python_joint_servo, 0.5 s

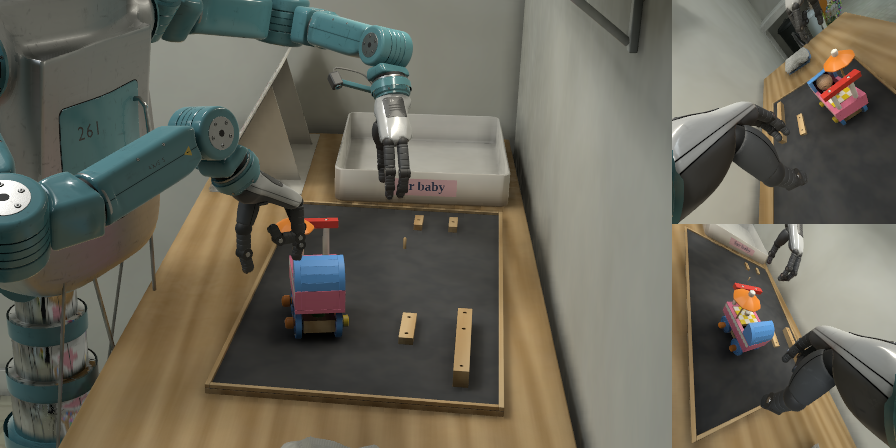R joints 67 39 -69 119 59 -67 20, 432 -60 191, 0 0 -100, 57 82 0, 40, tips 15 9 125, 15 84 125, 6 44 74. L joints 62 69 -60 106 94 -57 -27, 470 291 191, 0 -1 -100, -57 82 0, 60, tips 15 -9 125, 24 -84 126, 6 -84 125. Torso joints 330. Base. Camera 1045 -1313 791, -36 86 -37, 92 39 1
right.servo_j([1.174, 0.686, -1.204, 2.083, 1.035, -1.166, 0.345])
right.gripper.move(0.040)
right.move_thumb(0.015, 0.009, 0.125)
right.move_index(0.015, 0.084, 0.125)
right.move_middle(0.006, 0.044, 0.074)
left.servo_j([1.081, 1.211, -1.047, 1.841, 1.646, -0.990, -0.467])
left.gripper.move(0.060)
left.move_thumb(0.015, -0.009, 0.125)
left.move_index(0.024, -0.084, 0.126)
left.move_middle(0.006, -0.084, 0.125)
torso.move(0.330)
base.move(0.000, 0.000, 0.000)

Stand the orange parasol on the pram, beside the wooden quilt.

finish()
